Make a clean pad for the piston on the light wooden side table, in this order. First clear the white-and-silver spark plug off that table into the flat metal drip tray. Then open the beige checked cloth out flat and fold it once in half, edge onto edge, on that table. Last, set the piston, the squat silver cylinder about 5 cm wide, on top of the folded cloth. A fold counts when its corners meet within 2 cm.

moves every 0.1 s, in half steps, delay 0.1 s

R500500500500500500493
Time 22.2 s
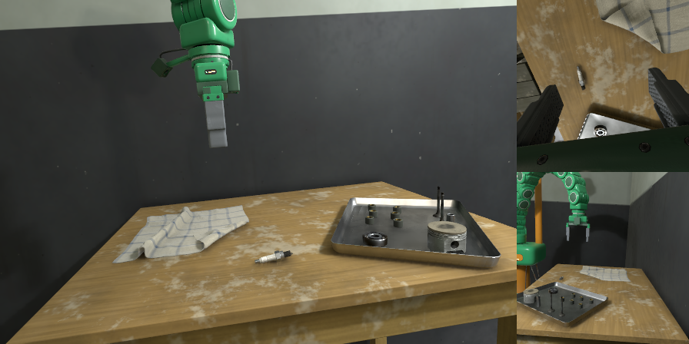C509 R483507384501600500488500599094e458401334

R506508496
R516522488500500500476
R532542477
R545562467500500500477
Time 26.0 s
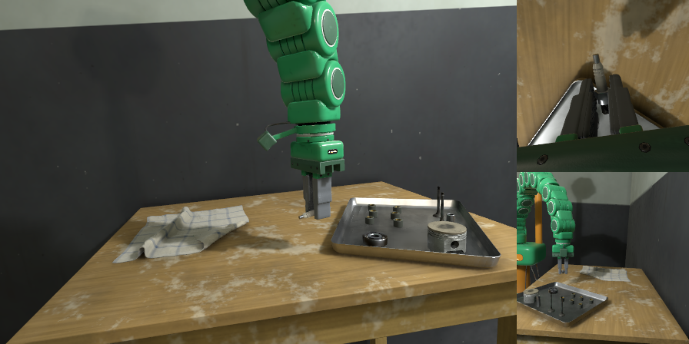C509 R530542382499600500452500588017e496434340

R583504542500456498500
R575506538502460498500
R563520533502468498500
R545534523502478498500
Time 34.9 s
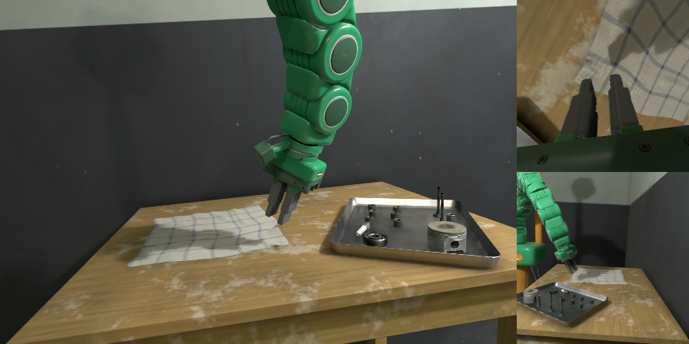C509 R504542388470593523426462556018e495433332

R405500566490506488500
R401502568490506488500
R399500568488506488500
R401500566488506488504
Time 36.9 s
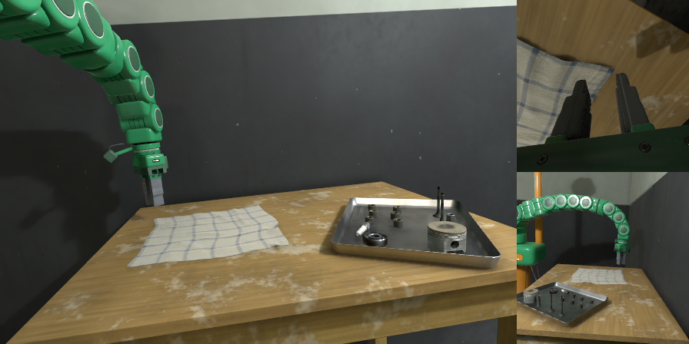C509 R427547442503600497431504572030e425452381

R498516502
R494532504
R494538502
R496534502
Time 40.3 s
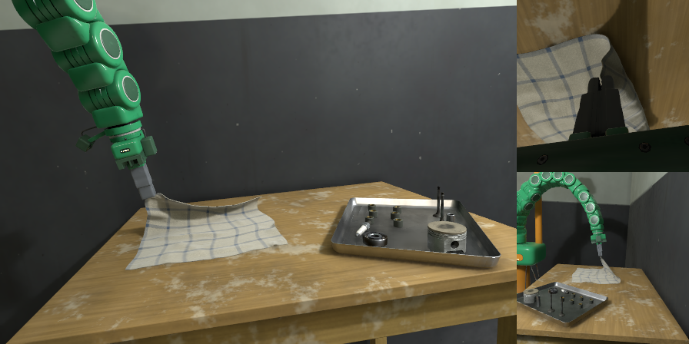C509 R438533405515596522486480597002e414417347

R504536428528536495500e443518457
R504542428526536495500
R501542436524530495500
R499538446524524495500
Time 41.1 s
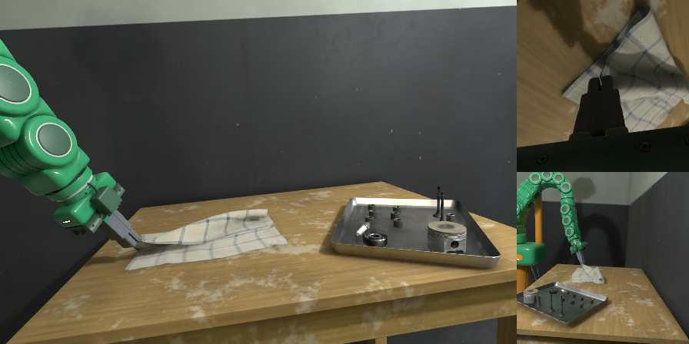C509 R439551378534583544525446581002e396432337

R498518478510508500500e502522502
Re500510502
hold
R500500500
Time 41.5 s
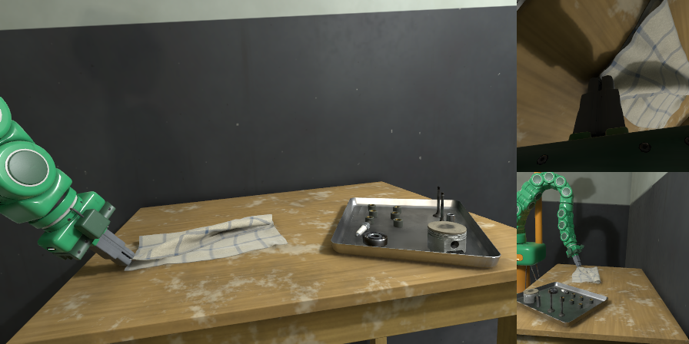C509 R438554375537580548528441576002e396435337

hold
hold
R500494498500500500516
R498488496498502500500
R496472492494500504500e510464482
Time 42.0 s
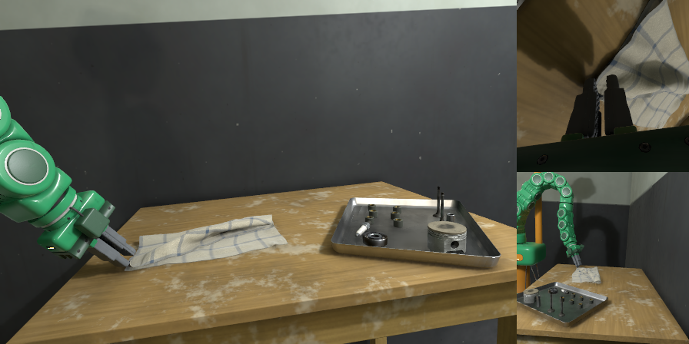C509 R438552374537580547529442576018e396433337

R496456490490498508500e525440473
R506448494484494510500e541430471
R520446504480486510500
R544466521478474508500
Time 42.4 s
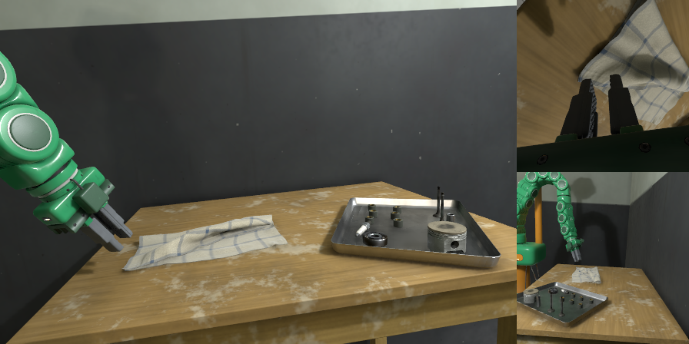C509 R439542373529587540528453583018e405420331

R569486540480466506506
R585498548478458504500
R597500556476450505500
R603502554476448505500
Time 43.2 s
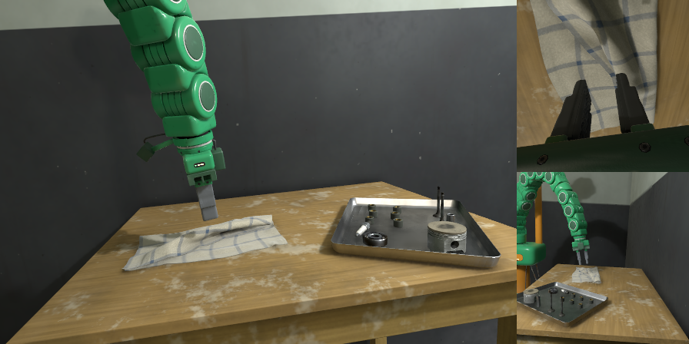C509 R479541393503599516467486593030e462422342

R581506538482464502500
R577512540484466502500e539550555
R567518539488472500500e531552551
R559540537490474502500e537568547
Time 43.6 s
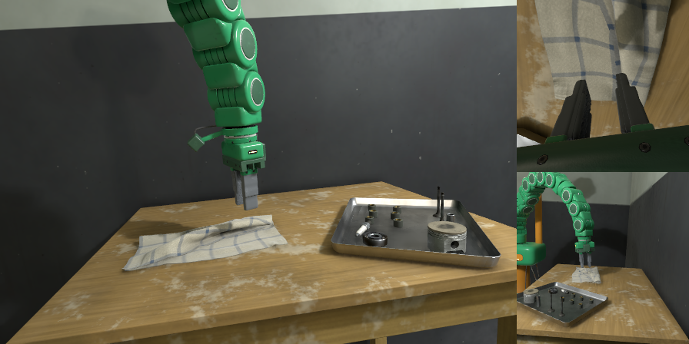C509 R495539400501600507451494587030e471428350

R541558531e543578541
R519540524496486504500e530550521
Re510510506
hold
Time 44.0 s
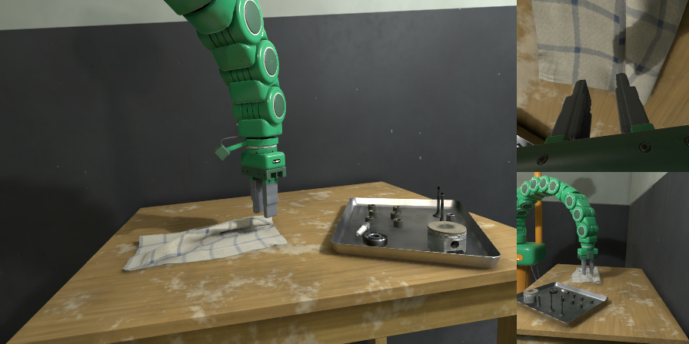C509 R501547404498600502442497582030e476439355

R498500500
R498506500
R498518498498500498500
R498530496496500496500
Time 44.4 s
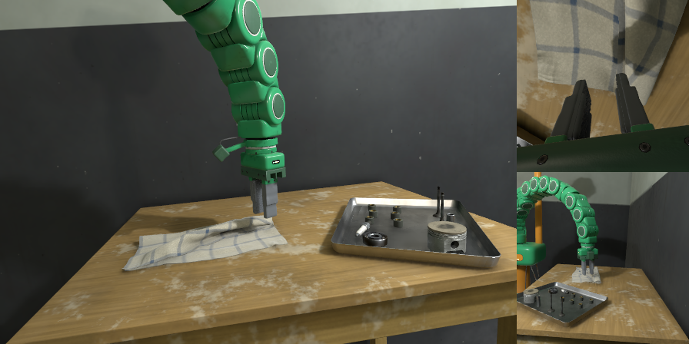C509 R500550404499600501443498582030e475440356

R500534496
R500532500
R496524502
R492516506
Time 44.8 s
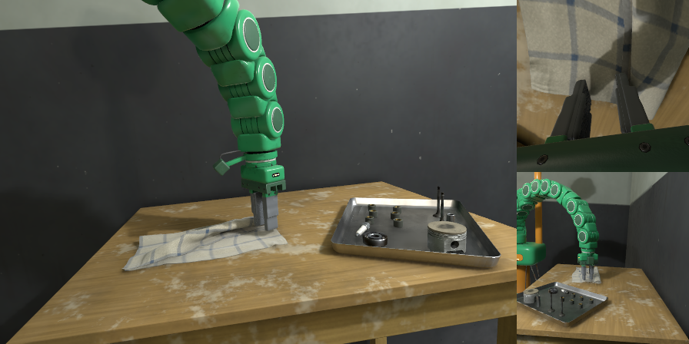C509 R500555404500600501443499582030e475445357

R490506512
R486502516
R486500520
R488500518500500500500
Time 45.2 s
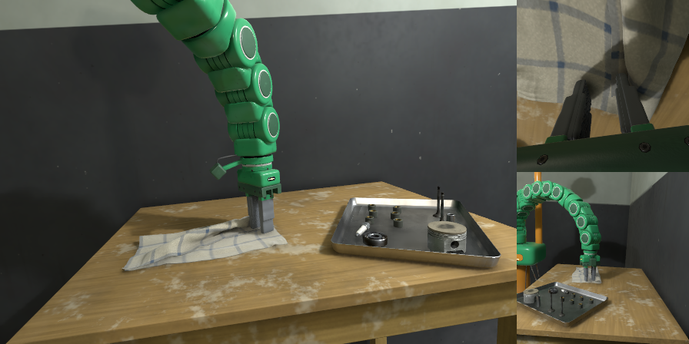C509 R497557407500600500443499582030e474447360

R494502510
R500504504
hold
hold
R500502502508500504500
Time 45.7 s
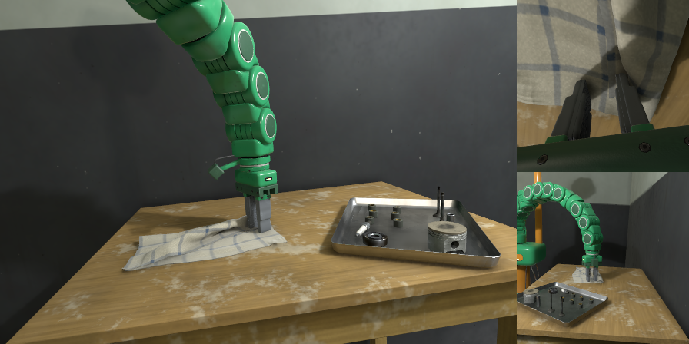C509 R496557408499600500443499582030e473447360

R500500502514500510506
R498502502
R496502504502500502513
R496504504
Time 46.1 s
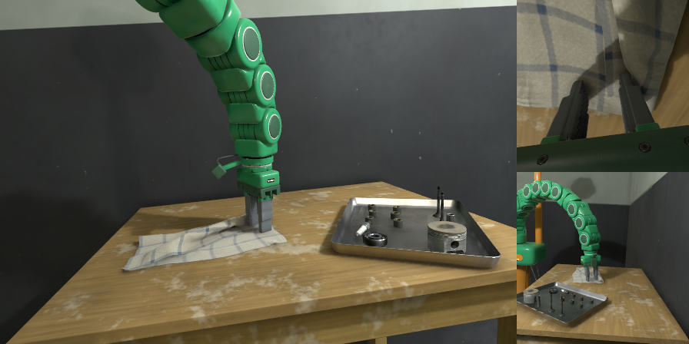C509 R496556409496600507443492582041e475446358

R496504504
R496506502494500496497
R498506500488500492500
R500504500492500494500
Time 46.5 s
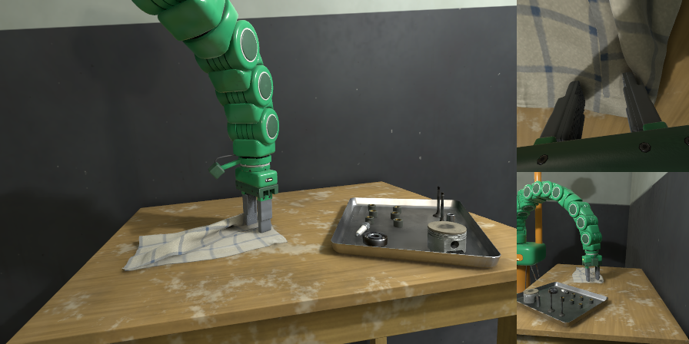C509 R495557410499600502443498582041e473448361

R500504500498500498500
R500504500
hold
R500502500498500500503
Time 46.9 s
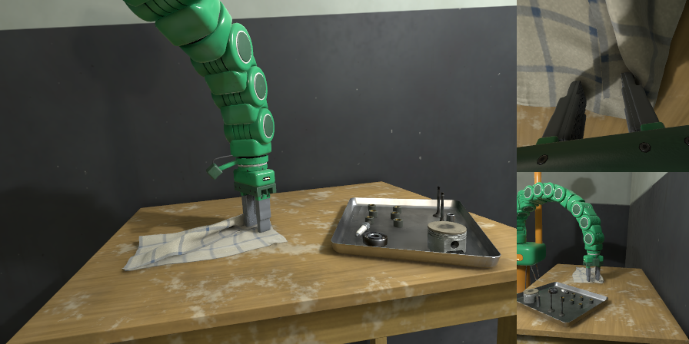C509 R496557410500600501443499582040e473448361

hold
hold
hold
R498502504500500500490
R494502508500500500490
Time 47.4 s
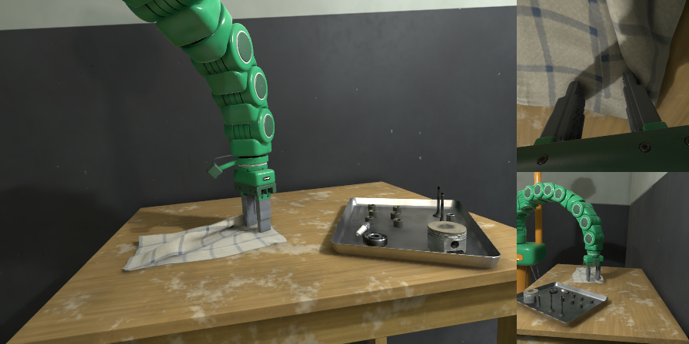C509 R495557410499600500443499582040e473448361

R492502508500500500490
R494502508500500500490
R494502508500500500490
R494502506500500500490
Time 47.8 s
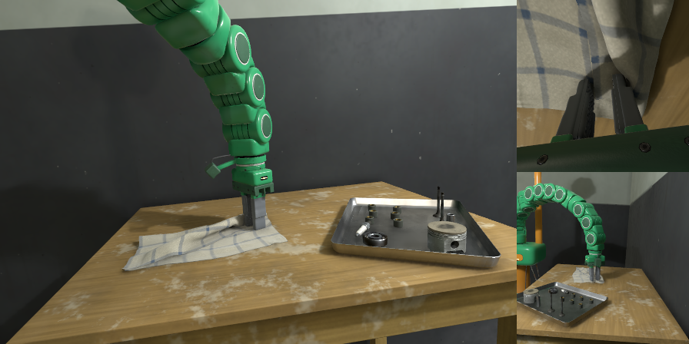C509 R494557412499600501443499582020e472449362

R494502506498500500490
R496502506498500500493
R494502506500500500495
R494504504
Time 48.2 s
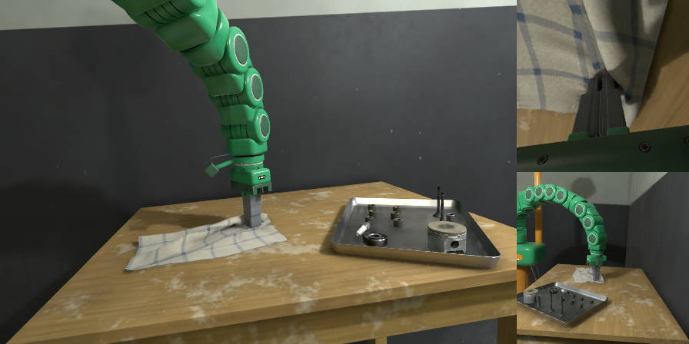C509 R493557414499600501443499582002e471450363

R496502504
hold
hold
hold
R500488484502502502500
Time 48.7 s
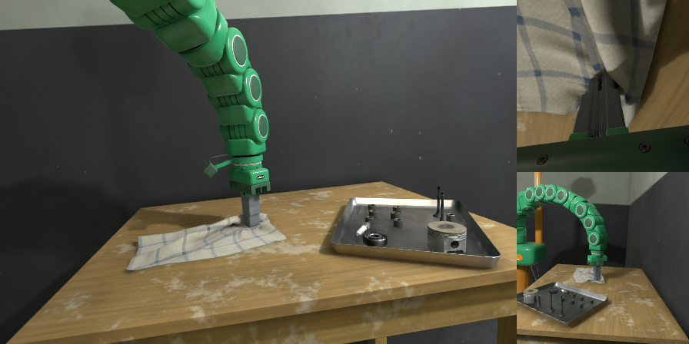C509 R492557414499600501443499582002e471450363

R501472468506506502500
R507460456510508504500
R513456452516510508500
R519462446520510512500
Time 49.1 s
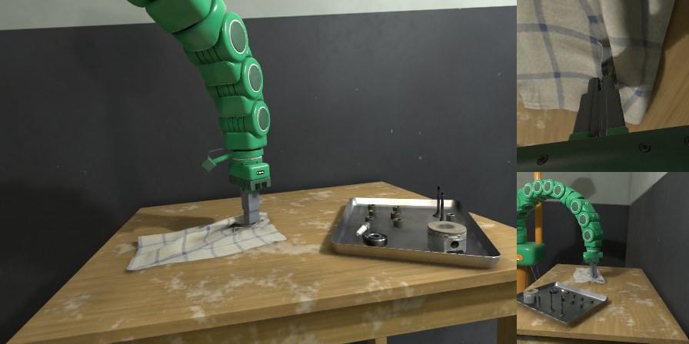C509 R493551407497600507447493584002e472438354

R523466447524510515500
R531480455528512517500
R535498459530512517500
R533526465526508515500
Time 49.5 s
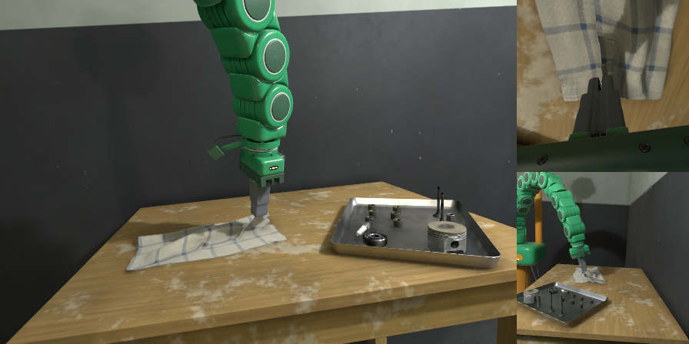C509 R500545396487595528456469584002e487431335

R532542477522506512500
R524544483518504510500
R520536488512504508500
R510520494506502504500
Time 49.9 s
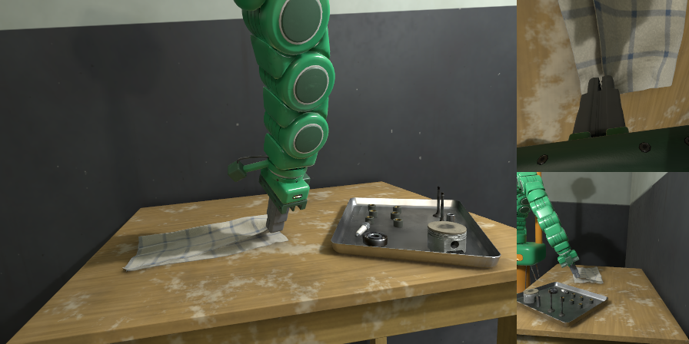C509 R506553391480588544464452580002e501442324

hold
hold
hold
hold
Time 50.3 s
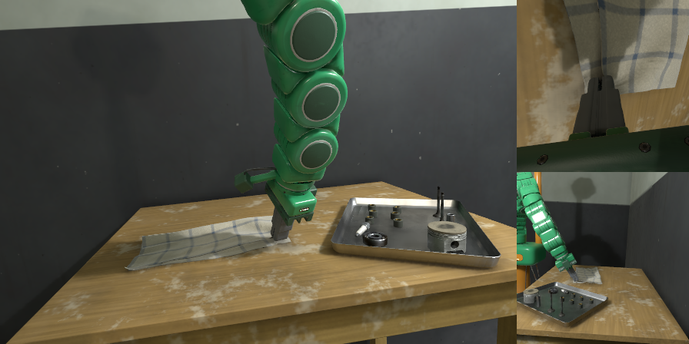C509 R507555391480587546464450579002e502443323

hold
R508500488
R511500476
R508498482
hold
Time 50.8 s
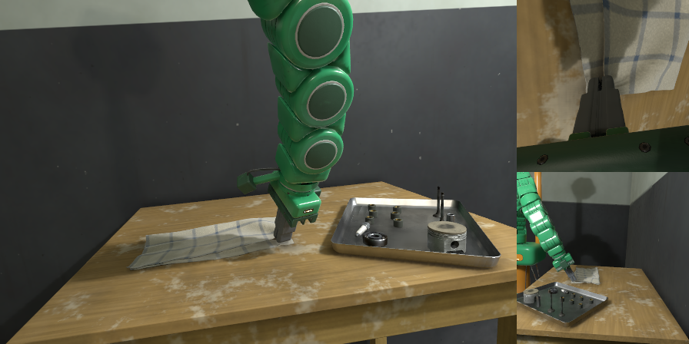C509 R508554387480587546465450579002e503443320

hold
hold
hold
R498482500
R498464498
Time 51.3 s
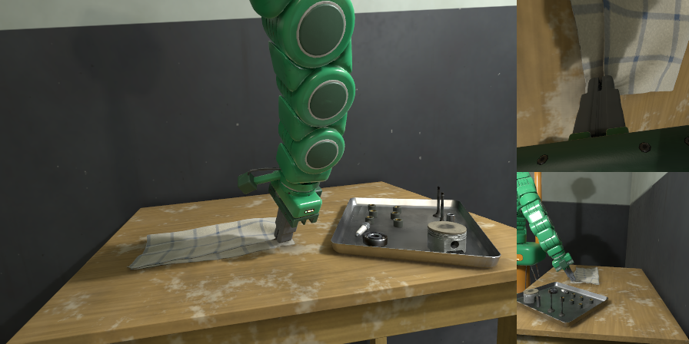C509 R508553387480587546464450579002e503441320

R502466492
R506482486
R510504488
R512522492
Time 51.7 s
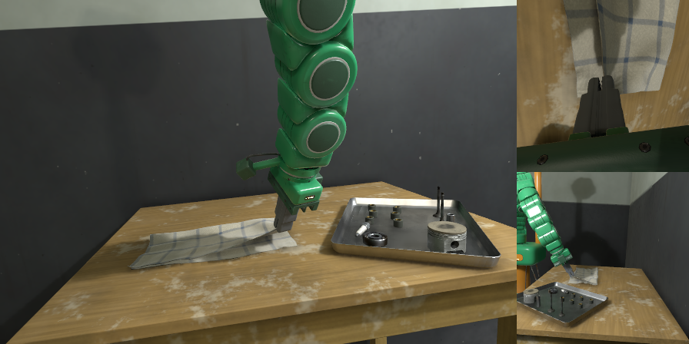C509 R509549385480587545464450579002e503438317

R508528496
R504526498
R500516500
R500506500
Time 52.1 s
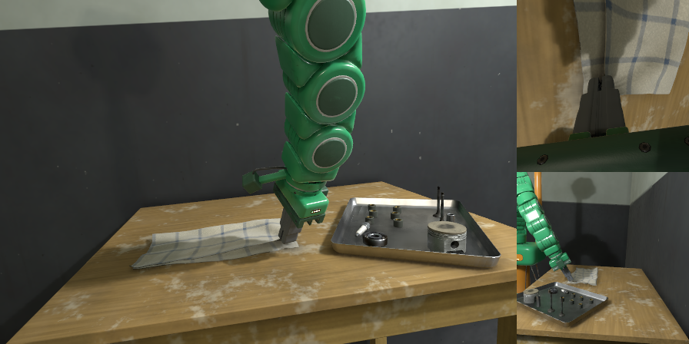C509 R510554385480587546464450579002e505442317

hold
hold
R500494498500500500516
R502486494
R504466490494500498500
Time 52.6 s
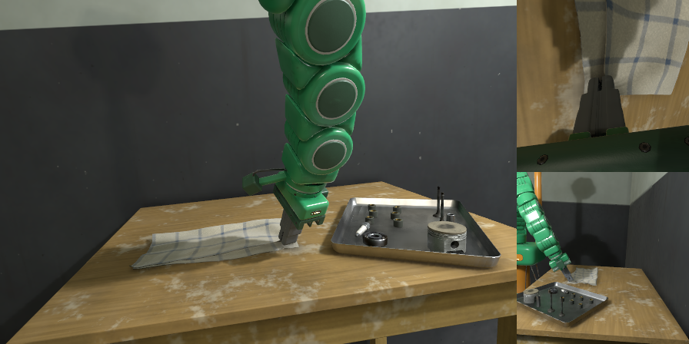C509 R510554384480587546464450579010e505441317

R506446488488500494500
R508442486488500494500
R506450488490500496500
R504472494494500498500
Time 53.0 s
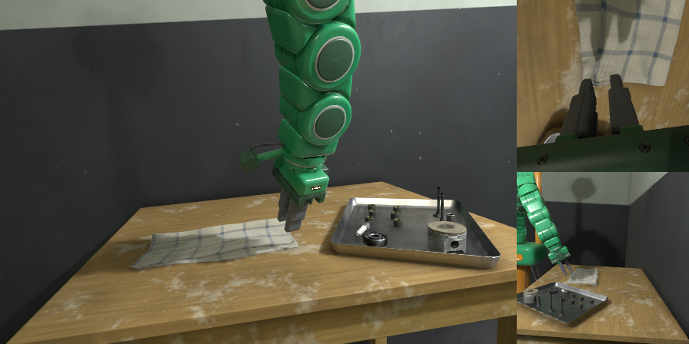C509 R512543381483590539463457583018e499429318

R500492498
hold
hold
R522496496496502498505
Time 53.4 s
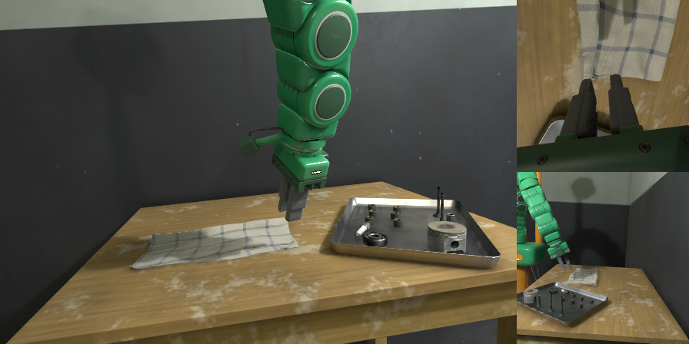C509 R512541381483591537463459583018e499428319

R548490491490504496516
R578482484486508496500
R604476478482510494512
R617472475480512492500
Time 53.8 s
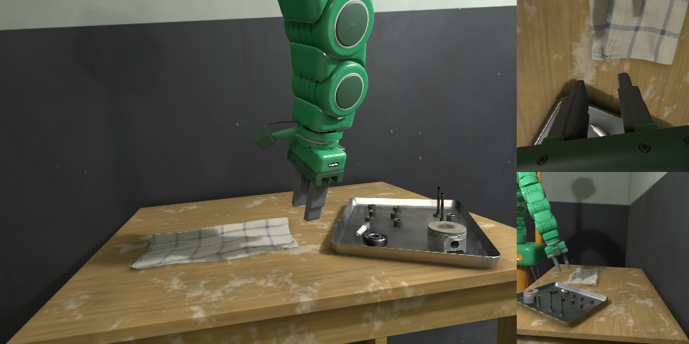C509 R525538378487594530466467588040e503427321

R619472473478512492512
R615476471478512492500
R611474474480512492511
R600478478482510492500
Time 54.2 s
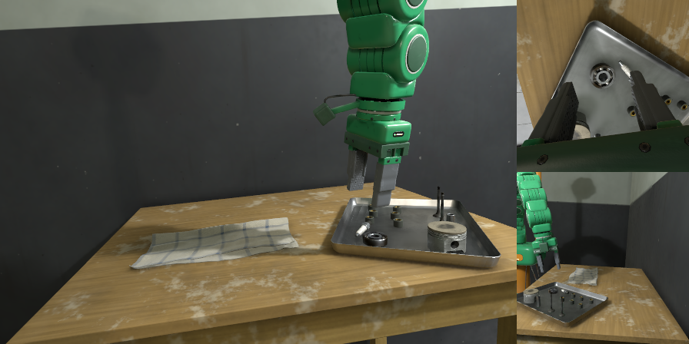C509 R551532372494599515473484595065e513431323

R590482480484510494500
R582486480486508494505
R568508483488506494500
R548526489492504496500
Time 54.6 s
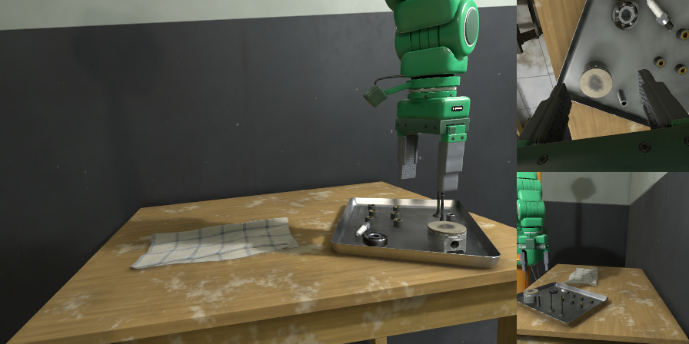C509 R570528368499600503479497598074e522441325

R524544495496502498500
R506544498
R500528500
hold
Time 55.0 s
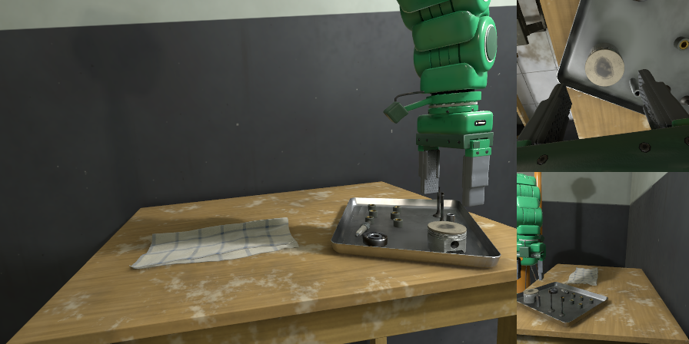C509 R575537367500600500480500598074e525448326

R498500500
hold
hold
R500504500500500500494
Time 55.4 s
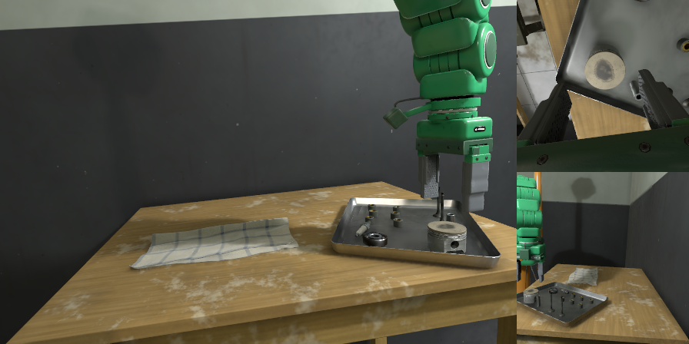C509 R574537367500600500480500598074e525448326

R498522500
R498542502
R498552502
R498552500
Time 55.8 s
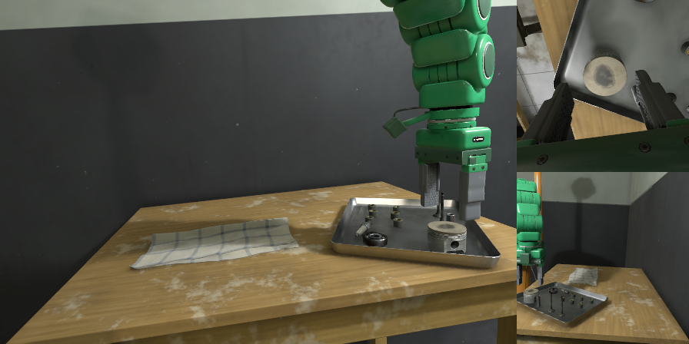C509 R574544367500600500480500598068e526453327

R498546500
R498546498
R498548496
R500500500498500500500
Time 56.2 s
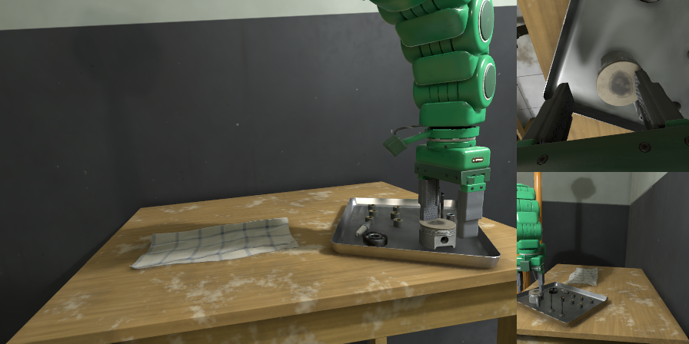C509 R574547367500600504480496598067e526453325

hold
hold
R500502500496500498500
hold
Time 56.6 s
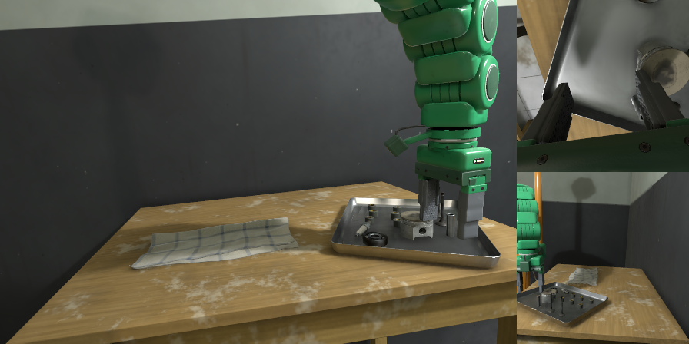C509 R574547367499600504480496598068e526453325

R500494500
R500478500494500498500
R500464504492508498504
R498468516494526500500
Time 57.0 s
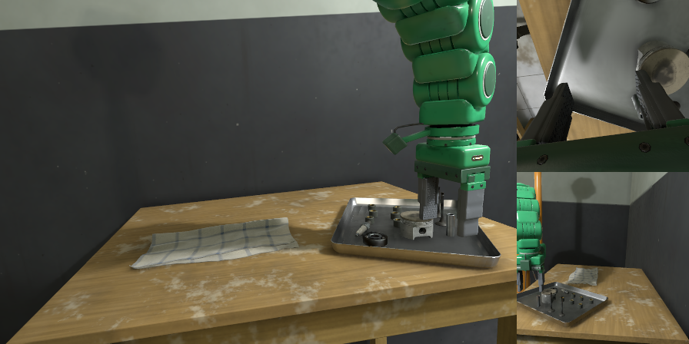C509 R574544368500600501481499598068e525452327

R495480526498544500500
R491490536500558498500
R489494542500564498500
R489496542500568500500
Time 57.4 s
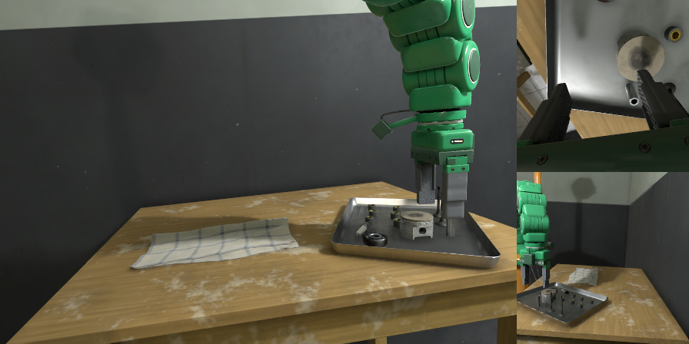C509 R572541374501600500517500598072e522454333

R489500538500564500500
R493500532500550500500
R494500520500534500500
R496498510500516500500
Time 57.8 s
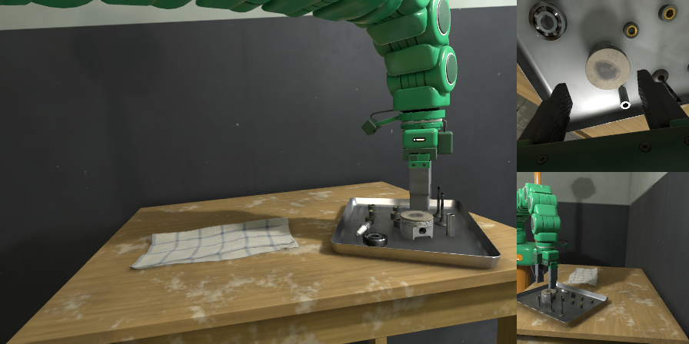C509 R570541382500600499557501582072e520460339

R500498504
hold
hold
R498518500500500500496
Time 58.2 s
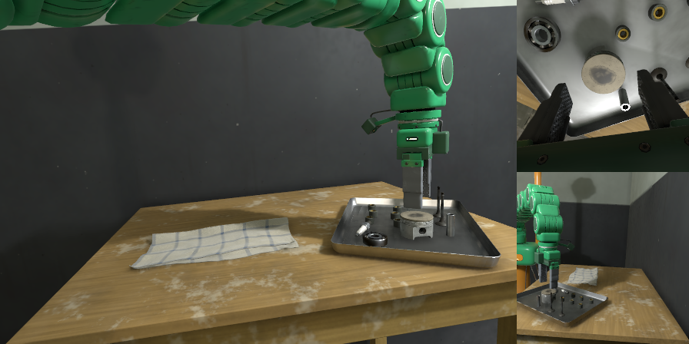C509 R570540383500600499560500580072e520461339

R498536500
R500542500
R500540500
R500538500
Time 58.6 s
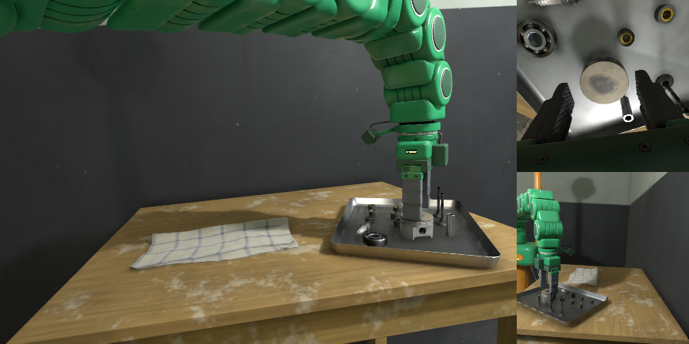C509 R570548383500600499560501580068e521465340

R500532500
R500518500
hold
hold
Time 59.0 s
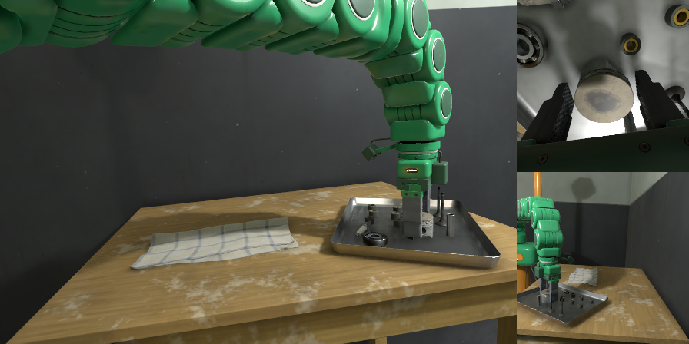C509 R570554383500600499560501580068e521468340

hold
hold
R500500500500500500460
R500500500500500500460
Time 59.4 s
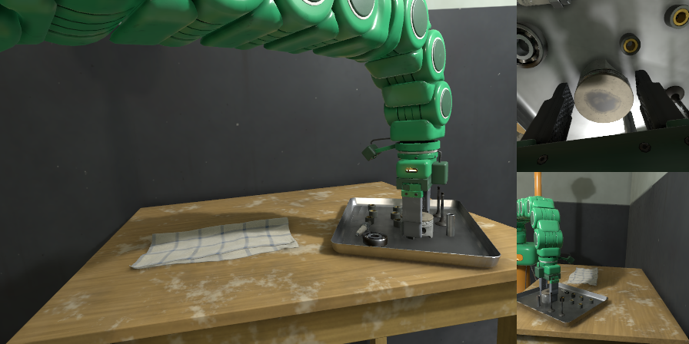C509 R570553383500600499560501580055e521468340

R500498500500500500460
R500498500500500500490
R498488500500500500490
R494468500500500500490
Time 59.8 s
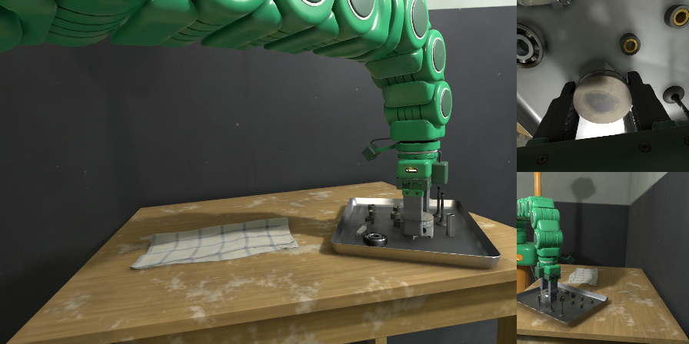C509 R570553383500600499560501580053e521468340

R490446502
R482428502500498500500
R468430503500496500500
R448446507500494500500
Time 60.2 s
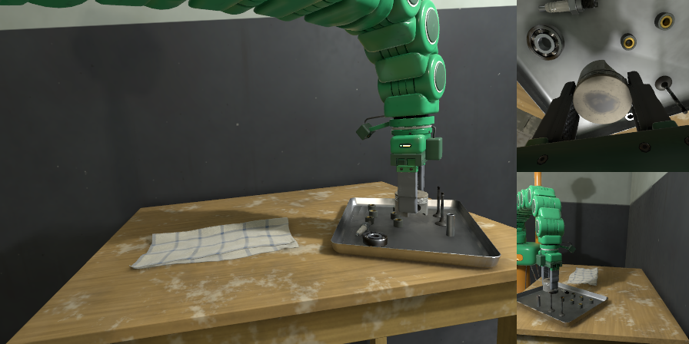C509 R566539383501600500559500581053e517454339

R430468510498492500500
R416482512498488500500
R404496512500486502500
R392496514500484502500
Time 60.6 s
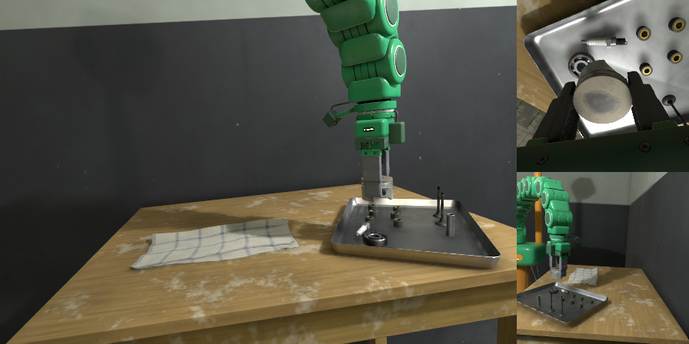C509 R548535386501600499552500585053e505440341

R382498515500482502500
R378496515500484502500
R380498517500484502500
R378498517500482502500
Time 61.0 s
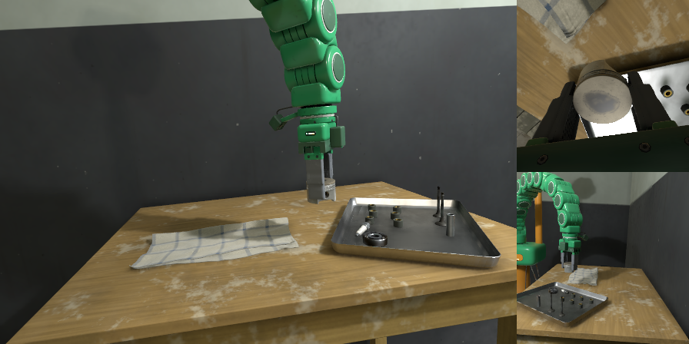C509 R521535389501600499540500591053e487430344

R380500517500482502500
R380500515498482502500
R380502517500484502500
R398516514500488502500
